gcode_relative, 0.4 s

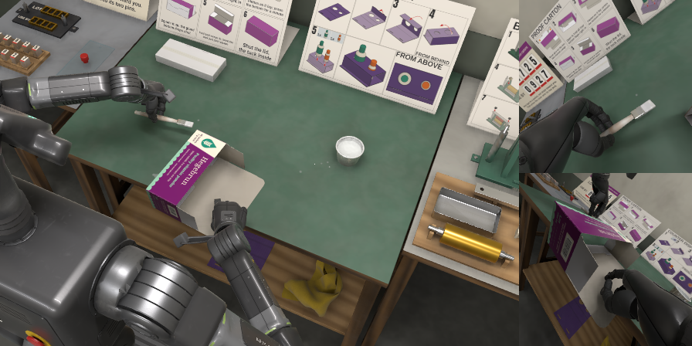R 369 -131 794, 17 15 -98, 89 41 21, 0, tips 32 78 95, 28 110 121, 5 40 64, -10 38 59, -22 37 54. L 571 166 859, -6 0 -100, -98 -17 6, 8, tips 15 -35 124, 23 -58 125, 6 -58 125, -10 -42 56, -22 -42 51. Base. Camera -232 -493 1976, 54 24 -81, 42 -91 1

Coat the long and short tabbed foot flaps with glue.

T1 G91 G1 X-0.4 Y0.1 Z0.2
T2 G91 G1 X-45.1 Y-10.9 Z-11.5 A-0.2 B-2.2 C8.3 S0.0
T2 M100 (thumb) -1.1 0.6 0.1
